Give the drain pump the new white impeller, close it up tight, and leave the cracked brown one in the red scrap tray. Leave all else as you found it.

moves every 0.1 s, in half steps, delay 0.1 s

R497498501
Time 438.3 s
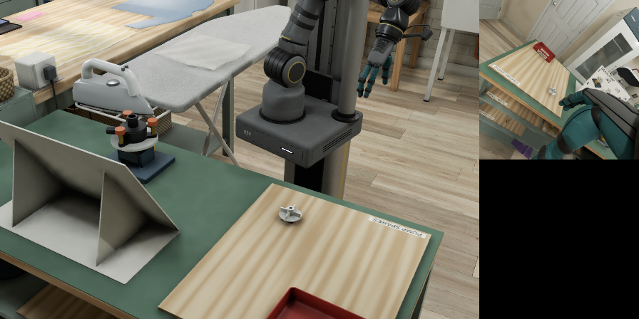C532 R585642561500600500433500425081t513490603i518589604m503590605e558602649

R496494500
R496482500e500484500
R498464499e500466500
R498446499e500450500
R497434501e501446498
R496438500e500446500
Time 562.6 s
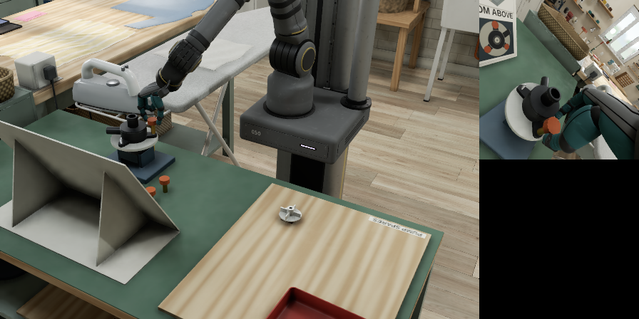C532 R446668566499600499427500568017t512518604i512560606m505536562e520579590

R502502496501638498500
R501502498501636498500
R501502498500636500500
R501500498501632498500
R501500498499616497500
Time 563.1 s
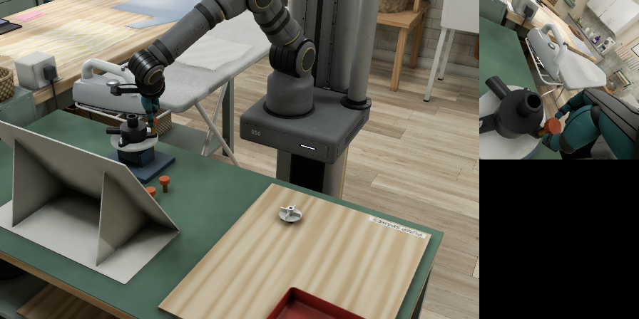C532 R446668566499600500519500598017t512518604i512560606m505536562e507592576

R500500500499592497500
R500500500498556499500
hold
hold
hold
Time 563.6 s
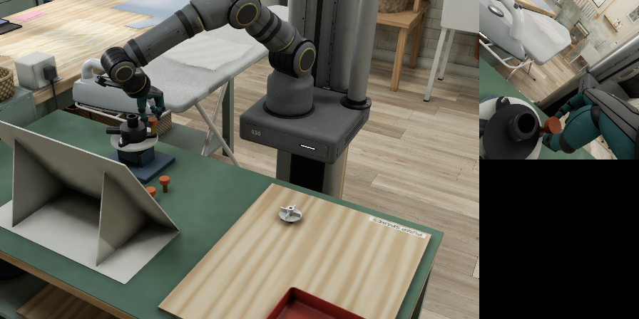C532 R446668566500600500557500582017t512518604i512560606m505536562e501597575

Rt500502500i500497500
Rt500505500i500494500
Ri500494500
Rt500504500i500494500
R500500500500498500500t501502500i501496499
R500500500500494500500t501507498i502492497m500500499
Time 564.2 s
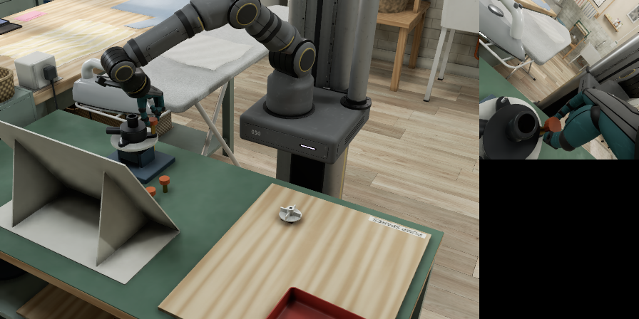C532 R446668566500600500557500582012t512521605i512555606m505536562e501597575

R498500499500476500500t501512497i502487496m500500497
R498500499500452500500t501514496i502486496
R498500499500418500500i502486496m500500497
R500500500500390500500m500500497
R499500502500372500500e565438540
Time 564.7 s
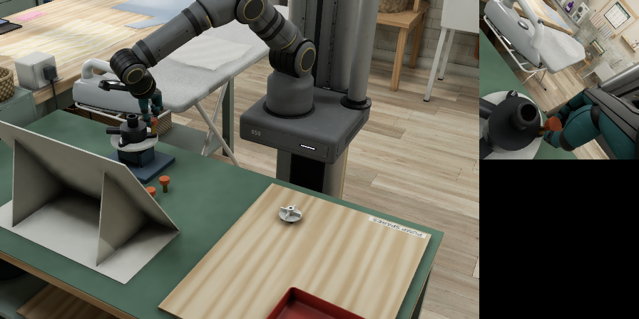C532 R446669566500600500528500596010t513523604i513555605m505537559e504594575

R499500502500366500500m500500497
R497500501500364500500
R498500499501364503500
R498500499499364502500m500500498
R500500500499364502500
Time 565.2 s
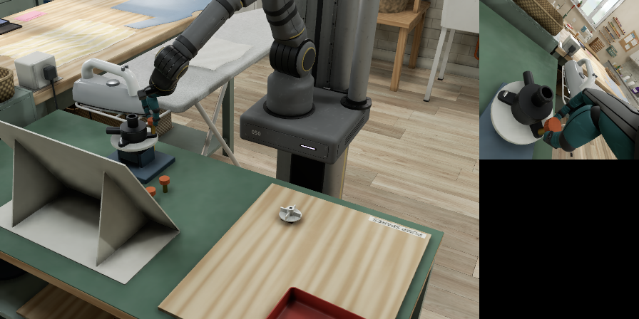C532 R446669566500600500428500569011t513522604i513554605m506537555e520580589

R500500500500366500500
R500500500500370500500m500501498
R500500500500396500500
R500500500500424500500
R500500500498448499500
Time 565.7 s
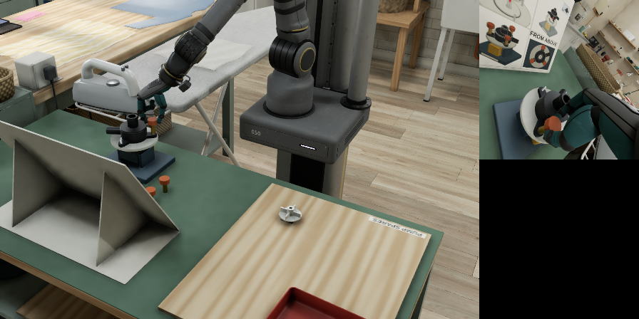C532 R446669566500600500400500490011t513523604i513555605m506538553e528576601

R500500500498456499500
R499500502498458499500
R499500502500458500500
R499500502500458500500
R497500501498456499500
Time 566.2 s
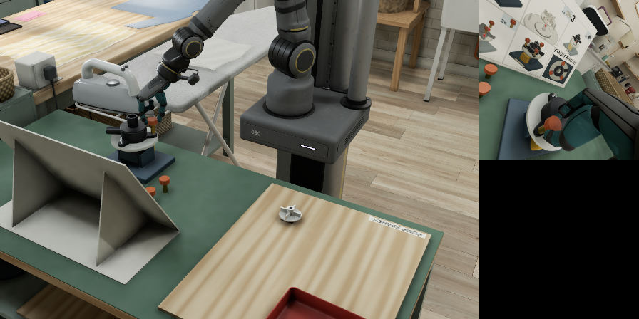C532 R446669566500600501409500459010t514524604i513555606m506538553e528576603

R498500499498454499500
R498500499498452499500t499511497
R498500499498452499500
R498500499496442498500
R498500499497416496500
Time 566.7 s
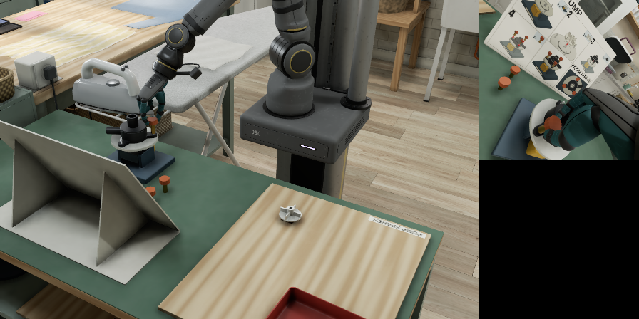C532 R446669566499600501429500429010t514524604i513556606m506538553e524576604

R498498499499390497500
R496498498498372499500
R498498499498366499500
R498500499497364496500
R498500499499364497500
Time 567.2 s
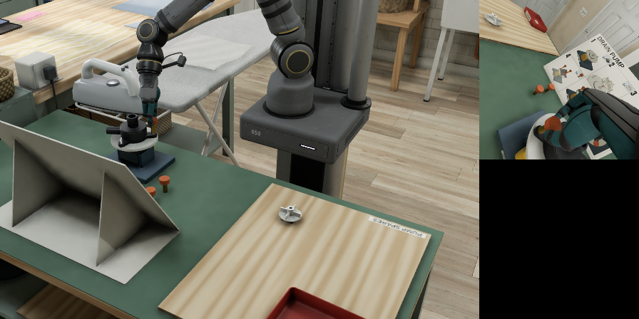C532 R446668566499600500510501401010t513523604i513555606m506538552e508582602

R498500499499364497500
R500500500501364498500
R500500500501364498500
R500500500501372498500
R500500500501392498500
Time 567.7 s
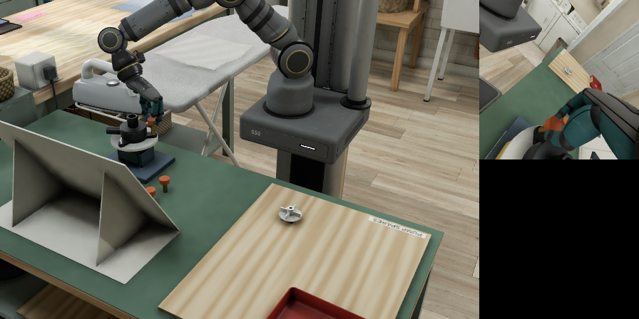C532 R446669566500600500589500455010t513523604i513555606m506538552e492595596

R498500499500420500500
R500500500500454500500
hold
hold
hold
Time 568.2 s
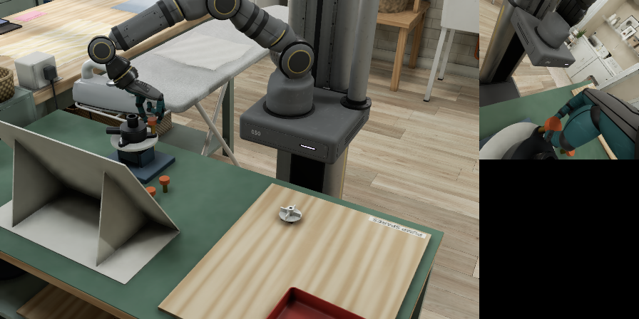C532 R446668566500600500599500490011t513523604i513555606m506538552e489599593

Rt500508498i502490497
R498500499500506500500t500502500i500498500
R498500499500524500500t500499500i500501500
R498500499500550500500t500499500i500502500
R500500500500584500500t500498500i500502500
R500498500500610500500t500497500i500502500
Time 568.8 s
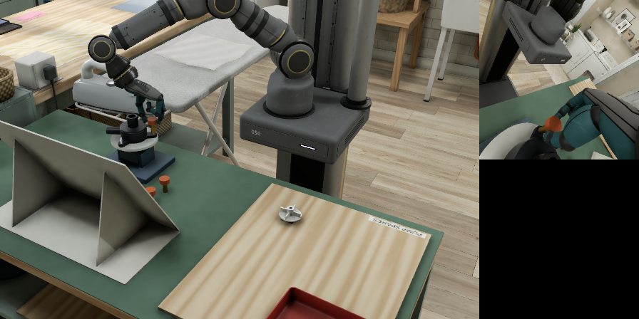C532 R446669566500600500596500473013t512522604i513557606m506538552e490596595

R499498502500628500500t500497500i500503500
R500498500500634500500
R500498500498636499500m500499504
R500498500498636499500m500498506
R499498502498636499500m500499506
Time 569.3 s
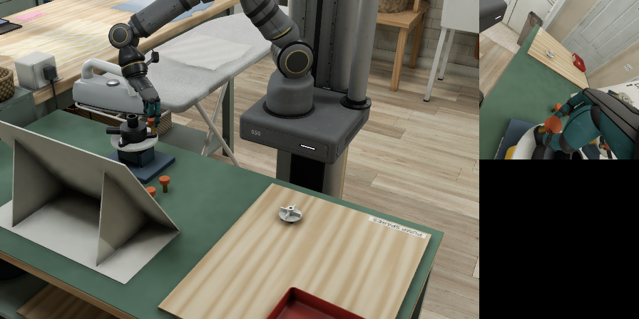C532 R446669566500600500535500406017t512519604i513561606m506537554e504584602

R499498502500636500500m500500505
R500500500500636500500m500501504
R500500500500630500500
R500500500500606500500m500500502
R498498499502578501500
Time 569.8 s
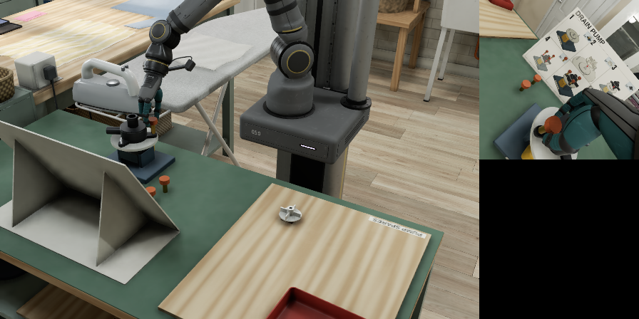C532 R446669566501600500441500419018t512518604i513561606m506537561e522577604

R498498499502556501500
R498500499502548501500
R500500500500548500500
R498500499500548500500
R499500497500546500500
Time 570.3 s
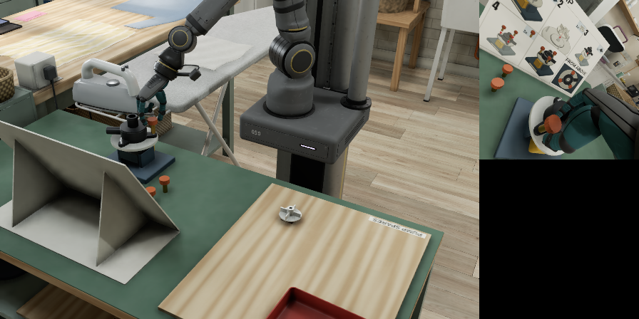C532 R446669566501600500413501451017t512518604i513561606m506536562e527576603

R499500497500544500500
R498500499499544502500
R497498501499544502500
R496498500499544502500
R496498500500550500500
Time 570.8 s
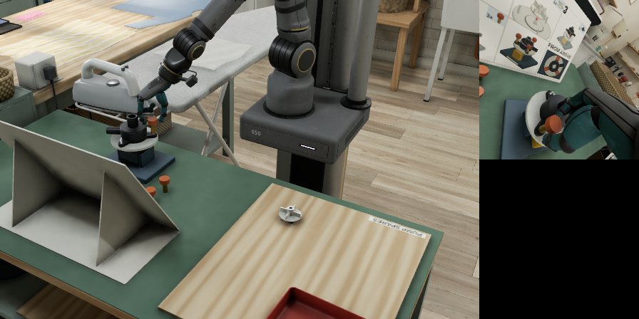C532 R447669566500600500402500481017t512518604i513561606m506536562e528576602

R498500499500574500500
R498500499500604500500
R498498499502626501500
R498498499502636501500
R500500500502636501500
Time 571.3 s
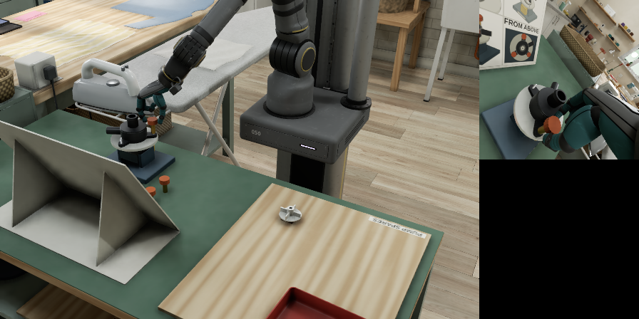C532 R446668566500600499411500545017t512518604i513561606m506536562e523578593

R501502498500636500500
R501502498501636498500
R501502498499638497500
R501500498499636497500
R501500498499632497500e427564467
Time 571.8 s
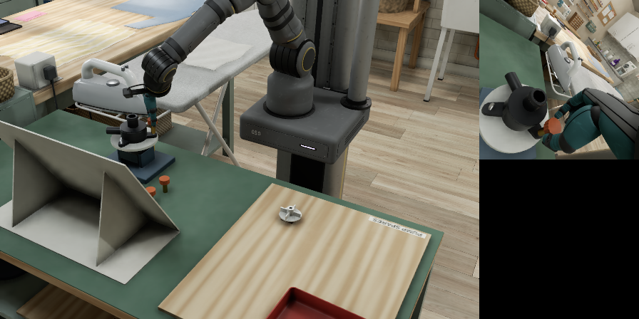C532 R446668566499600500491500600018t512518604i513561606m506536562e510589578

R501500498501612498500
R501502498501588498500
R500500500500554500500
R500500500498526499500
hold
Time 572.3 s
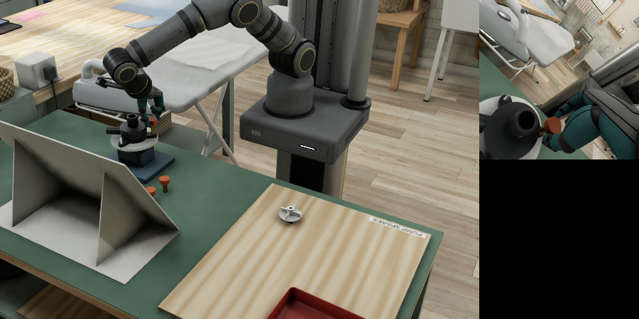C532 R446668566500600501556500583018t512518604i513561606m506536562e500597575

hold
hold
Rt501505500i500493499
hold
R500500500500498500500i500494500
Rt500499500i500499500
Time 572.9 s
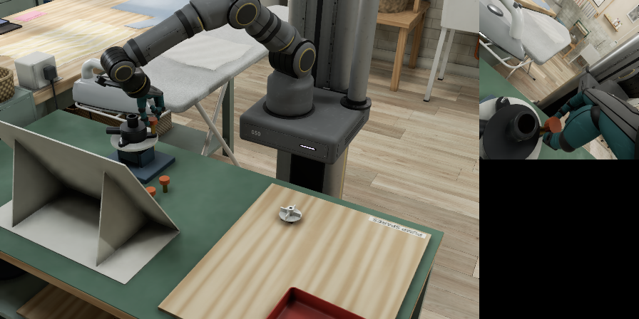C532 R446668566500600500557500582012t513521604i513556605m506536562e500597575

Rt500505499i500495499m500500499
R498500499500494500500t501510498i502490497m500500498
R498500499500476500500t501514496i502487496m500500497
R498500499500450500500i502488496
R500498500500418500500t501513496i502487496m500500497
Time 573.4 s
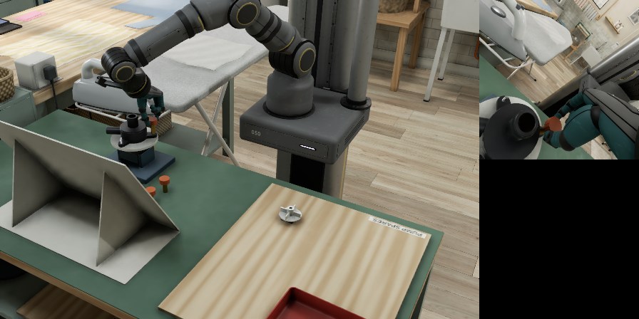C532 R446669566500600500551500586010t513523604i513555605m506536560e502596575

R499498502500390500500
R499498502500372500500t501513497m500500497
R499498502499366502500i501487496
R499498502499364502500
R500498500499364502500m500500497
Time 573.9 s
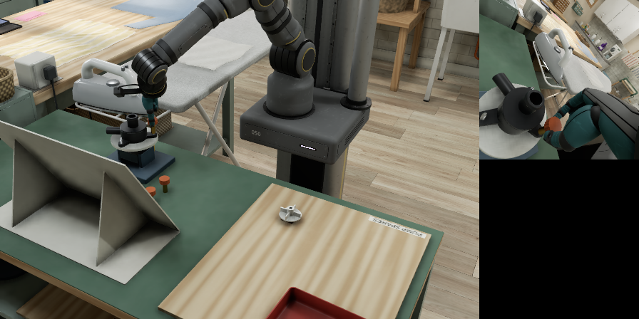C532 R446668566500600499470501595011t513522604i513554605m506536556e515584583

R500500500502364501500
R500500500502366501500
R500500500500366500500
R500500500498370499500t500514496m500501499
R500500500498396499500
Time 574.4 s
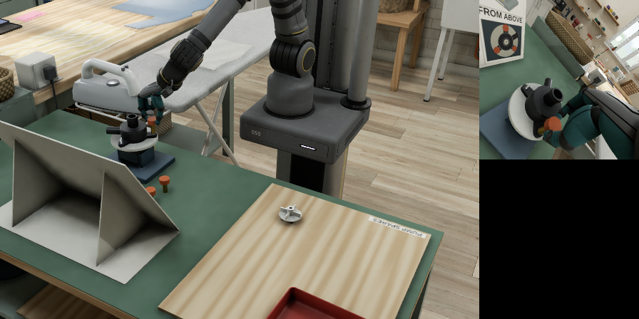C532 R446669566501600500403500526010t514523604i513555605m506536554e526576598

R499500502499424502500
R499500502499448502500
R499500502500456500500
R497500501498458499500t499512497
R497500501498458499500
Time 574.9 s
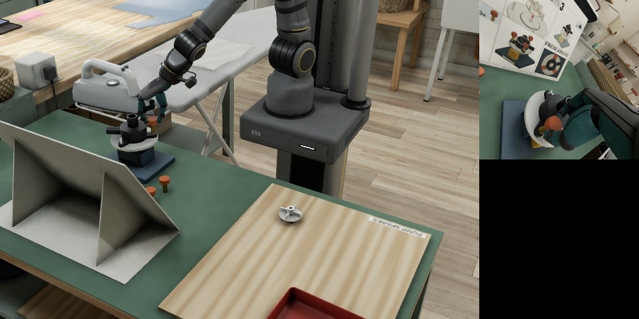C532 R446668566500600500403500476010t514524604i512556605m506537553e528576602

R497500501498456499500
R497500501500454500500
R497500501500452500500
R497498501498452499500
R498498499498452499500
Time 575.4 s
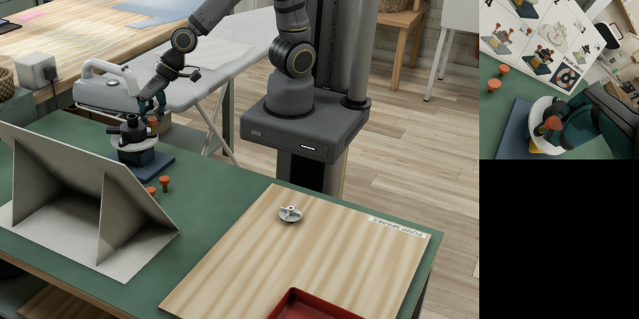C532 R446669566499600501418500443010t514524604i512556605m506537553e526576604

R496498498496440498500
R496500498498414499500
R496498498498388499500t498511497i503485496
R496498498498372499500e409530496
R498498499499366497500
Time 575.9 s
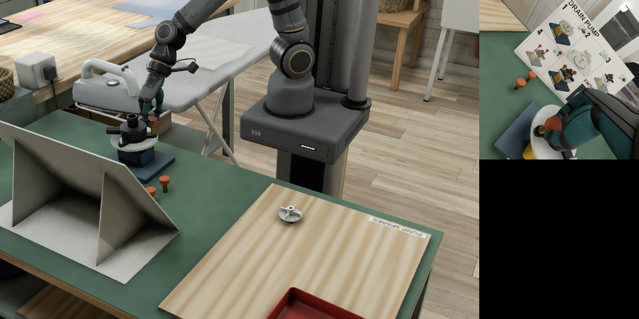C532 R446668566499600501463501407010t513524604i513556605m506537553e516579602

R497500501499364497500
R498500499499364497500
R498500499499364497500
R498500499499364497500
R498500499499364497500t502512496
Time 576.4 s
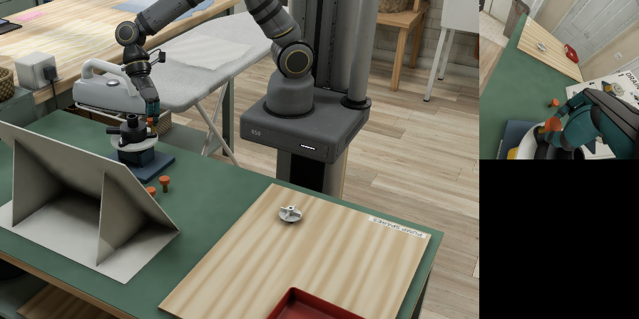C532 R446668566499600500558501419010t511523604i514555605m506537553e497590600

R498498499501372498500
R500498500501394498500
R500496500503422499500
R500494500501456498500
R498492499t503513497
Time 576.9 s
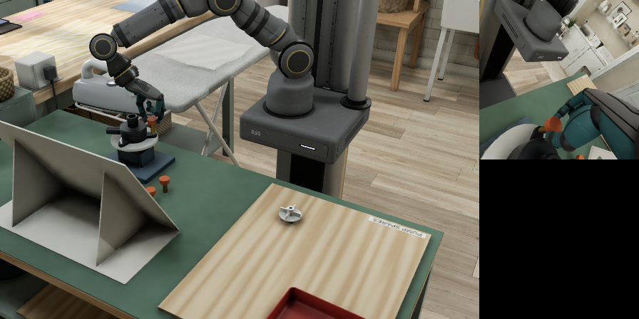C532 R446668566499600499599500486010t511523604i514555605m506537553e489598594

hold
hold
hold
R500488500
R501478498500504500500
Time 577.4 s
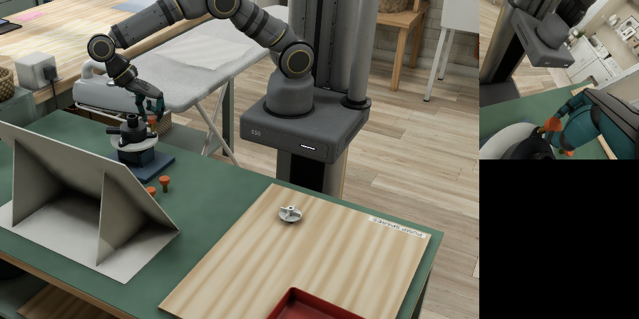C532 R446667566500600499600500490010t512523604i514555605m506537553e489598593

R508478488500518500500
R518490476500538500500
R534520457500566500500t504513497i501487496
R548546443500590500500
R555570433500606500500
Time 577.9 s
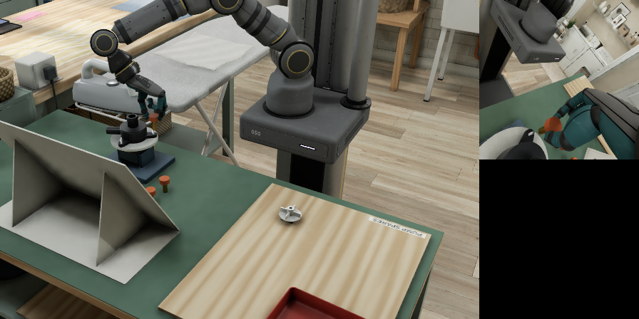C532 R450666561500600500594500466011t513523604i514554605m506537553e494593595

R557580432500614500500
R553584437498616499500
R547580445498616499500
R533570458498612499500
R523558471500604500500t500513496
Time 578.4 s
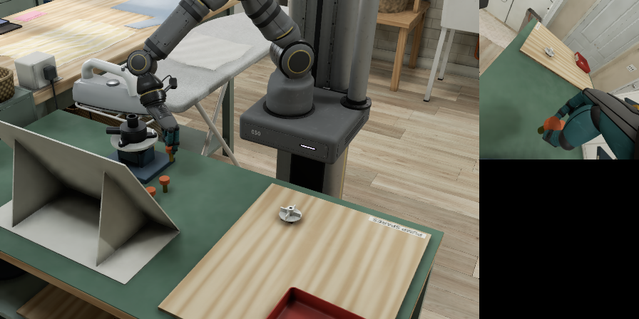C532 R460682548500600500546500411011t514523605i513554605m506537553e501587596

R513544486500580500500
R507534495500552500500
R503524499
R501518498
hold
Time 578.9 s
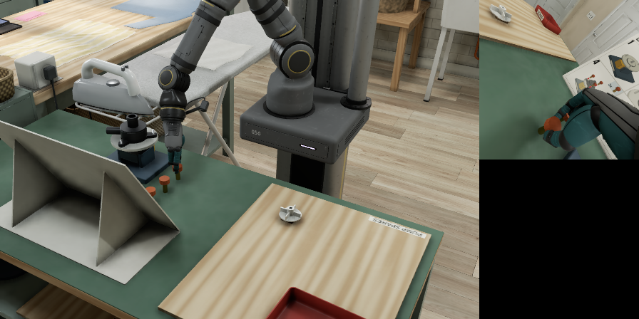C532 R463691545500600500494500400011t513523604i513554605m506537553e505584597

hold
R500500500
hold
hold
Rt501507498i501493498
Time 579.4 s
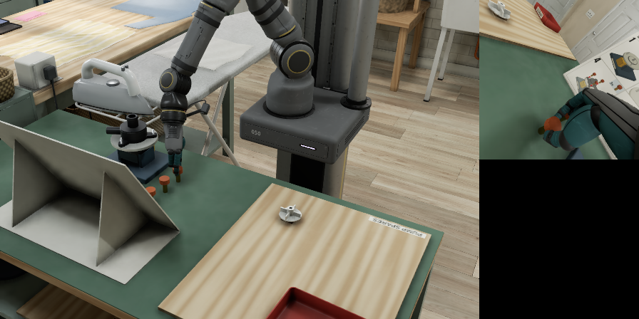C532 R463692545500600500493500400011t513523604i513554605m506537553e504585597

Rt500499500i500499500
Ri500501500
Rt500499500i500502500
Rt500498500i500502500
Rt500497500i500503500
Rt500492500i500508500m500499504
Ri500508500m500499506
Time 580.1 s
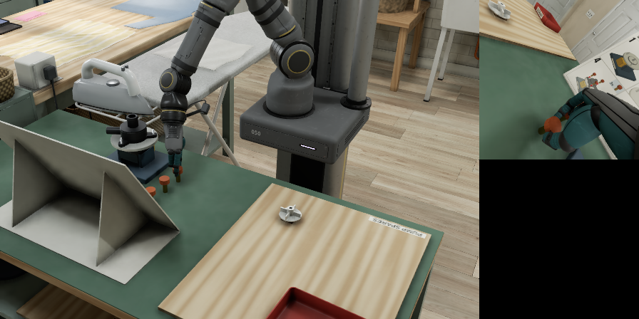C532 R463692545500600500494500400016t513519604i513558606m506537553e504585597

Rt500495500m500499506
Rm499500505
Rm499500504
hold
R498490499500502500500
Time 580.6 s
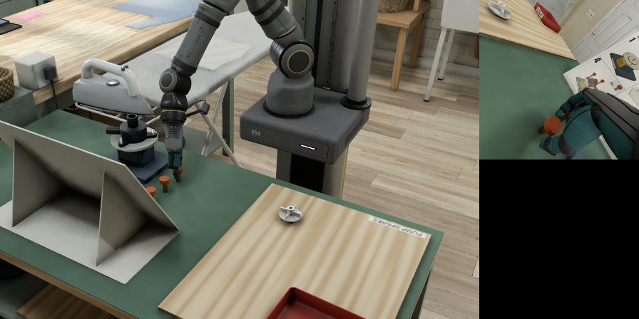C532 R463692545500600500494500400025t513513604i513565606m505536561e504585597

R498474499
R494450504500516500500
R486422511500540500500
R467402522500570500500
R451392532500592500500
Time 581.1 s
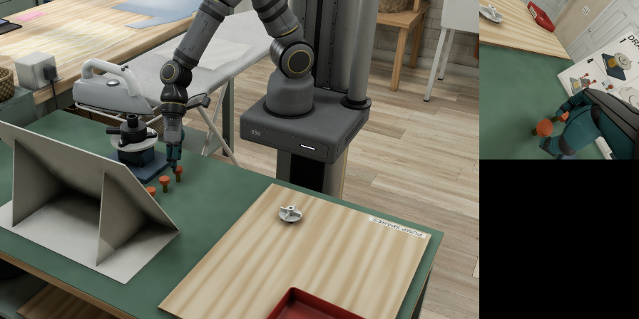C532 R462683546500600500480500402025t513513604i513566606m505536562e514580599

R439398539500600500500
R435414542500594500500
R435428542500586500500
R433438541500582500500
R430448544500584500500
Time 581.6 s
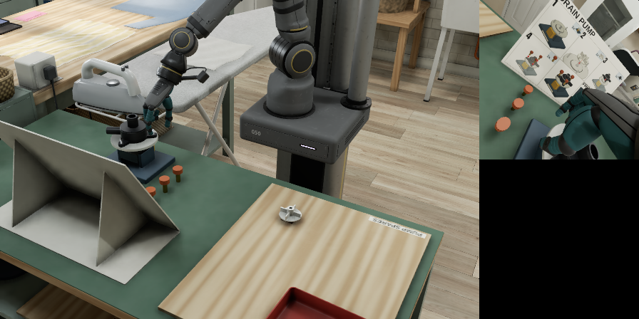C532 R450664554500600500423500436025t513513604i513566606m505536562e527576603

R426456547500586500500
R429472546502584501500
R439496539502578501500
R455514529502562501500
R472518516501538503500
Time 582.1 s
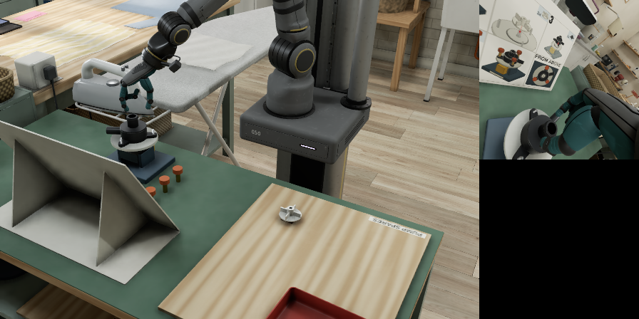C532 R436658563500600499401500489025t513513604i513566606m505536562e524577600

R488510507
hold
hold
hold
R501510498501500498500
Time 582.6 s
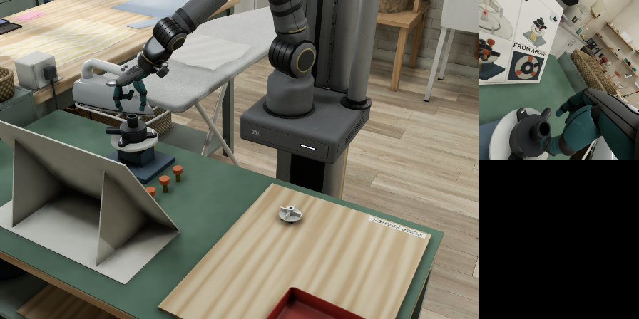C532 R434659565499600500400499501025t513513604i513566606m505536562e523577598

R501522498
R501534498
R498540499
R498532499
R498524499
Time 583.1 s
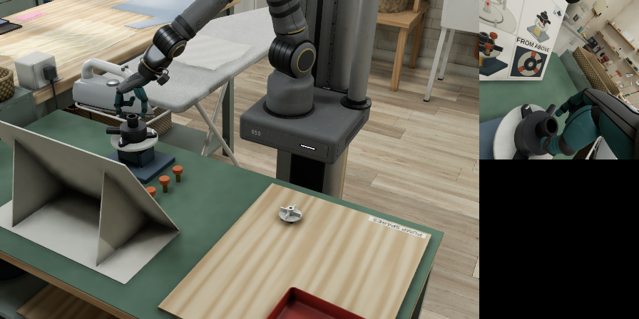C532 R434666565500600500400500501025t513513604i513566606m505536562e520578596

hold
hold
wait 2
Rt500505500i500495500
hold
Rt500505500i500495500
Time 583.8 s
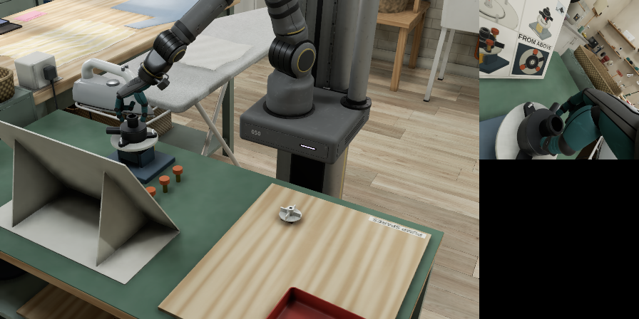C532 R434667565500600500400500501024t513513604i513565606m505536562e520578596

Rt500504500i500494500
Rt499504500i499494500
R500500500t499504500i499494500
Rt500504500i500498500
Rt501503499i501495498
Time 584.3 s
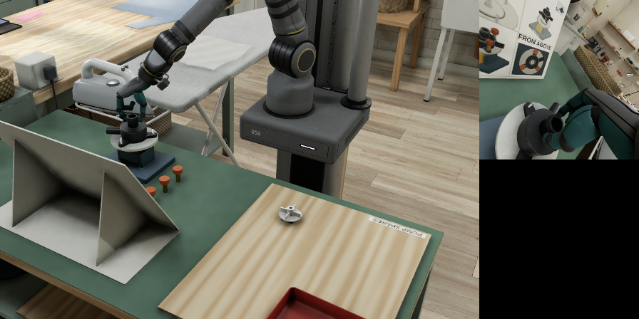C532 R434667565500600500400500501014t512520605i513557606m505536562e520578596

Rt501507498i501491497m500500498
Rt501510497i501487496m501500497
R498494499i501489497
R500482500t501511497m500500497
R500470500i502489497m500500497
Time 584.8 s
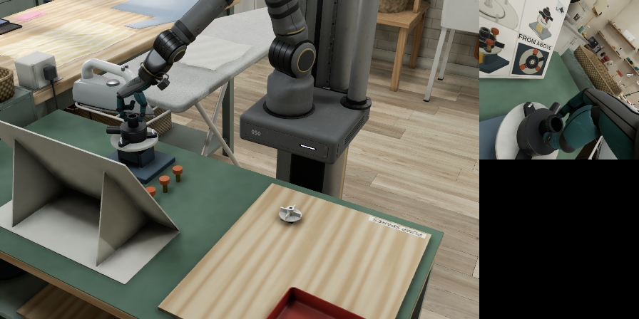C532 R434666565500600500400500501013t513520604i513555605m506536559e520578596

R500464500t501511498
R502458496m500500497
R505454494i502488497
R526454475m500500498
R559464446t501512497m500501498
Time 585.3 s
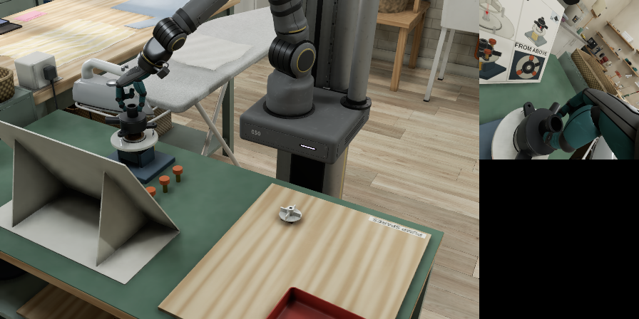C532 R435658564500600500400500501013t513520604i513555605m505536555e524577599

R591484417
R611510405
R615534400
R612550401
R610560402
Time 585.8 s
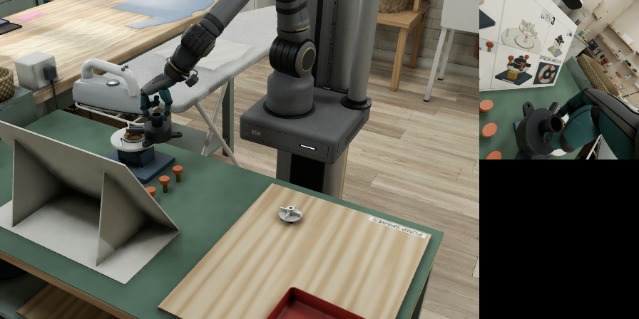C532 R457660545500600500400500501013t513520604i513555605m505537553e529576598

R609568404
R605576407
R601584411
R588586423
R570582438
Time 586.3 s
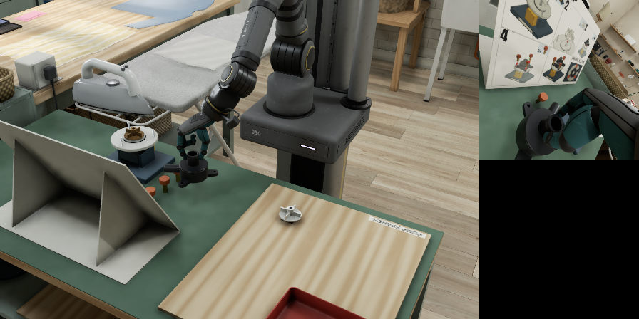C532 R479676525500600500400500501013t513520604i513555605m505537553e527580584

R547568458
R527552477
R512538490
R503526499
R500516500
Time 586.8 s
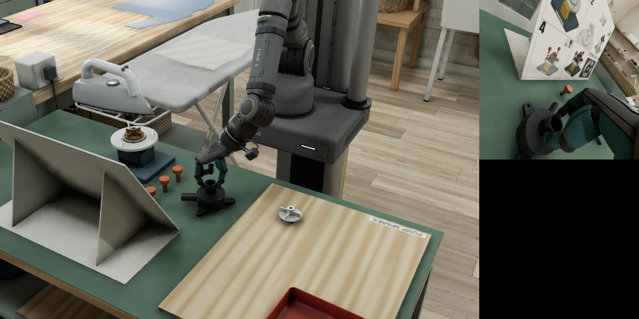C532 R485688519500600500400500501013t513520604i513555605m505537553e526585575

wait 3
Rt500506499i500494499
Rt500501500i500499500
R497498501t500499500i500501500
Rt500498500i500501500
Rt500498500i500502500
R498500499t500497500i500503500
Rt500495500i500507500m500499503
